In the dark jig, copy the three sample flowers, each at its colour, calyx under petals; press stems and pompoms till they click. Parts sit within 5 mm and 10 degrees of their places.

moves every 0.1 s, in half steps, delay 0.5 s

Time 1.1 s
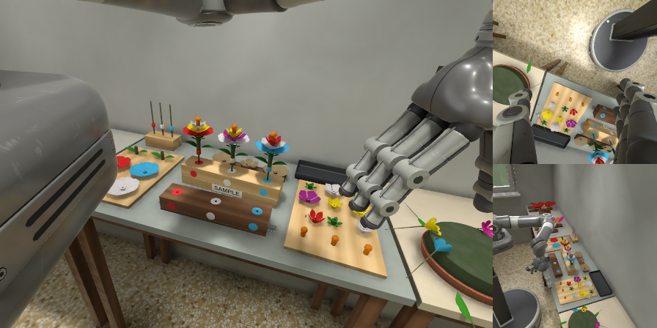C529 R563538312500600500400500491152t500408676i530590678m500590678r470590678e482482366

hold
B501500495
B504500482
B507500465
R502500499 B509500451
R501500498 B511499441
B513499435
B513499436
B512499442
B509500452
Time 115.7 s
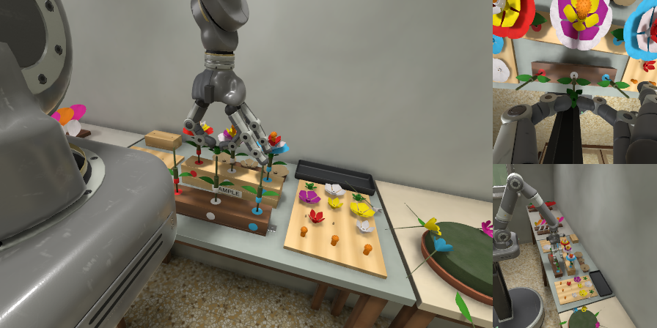C529 R489556377500600500597500477007t500482658i530613666m500513660r470615666e464408323

R501514497
R502518499
R500522500
R500526500
R500538500
R500548500
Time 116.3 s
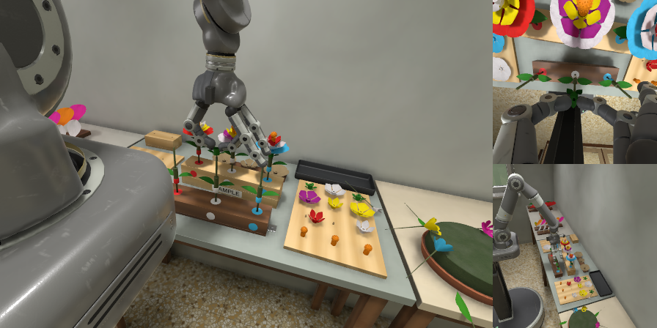C529 R489557377498600499597502477007t500482658i530613666m500513660r470615666e465409324

R500548500
R500538500
R499520498
hold
hold
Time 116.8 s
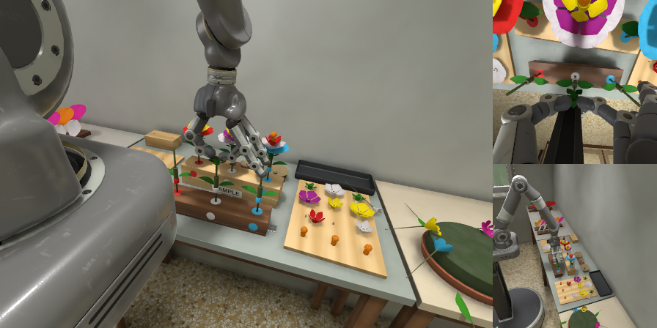C529 R489565377497600499597503477007t500482658i530613666m500513660r470615666e467412330

hold
Rr500503498
Rt500501500m500499500r500501499
Rt500499500m500501500r500501500
Rt500497500m500503500
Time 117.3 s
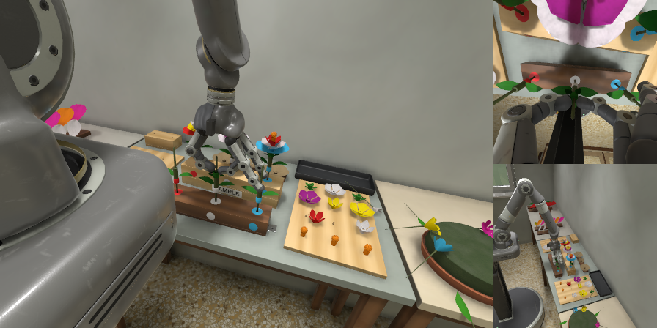C529 R489573376497600499597502477007t500482658i530613666m500513660r470615666e469416337

Rt500496500m500504500r500499501
Rt500492500i500505496m500510500r500503497
Ri500508494r500507494
Ri500509494r500505495
Rt500498500i500506495m500503500r500509492
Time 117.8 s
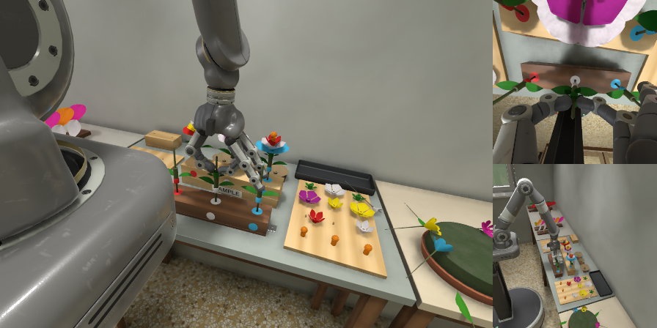C529 R489573376497600499597502477007t500482658i530613666m500513660r470616665e469416337

Ri500504497r500509492
R500498500r500508493
R500478500500498500500r500503497
R500456500500496500500r500505496
R503434501500494500500
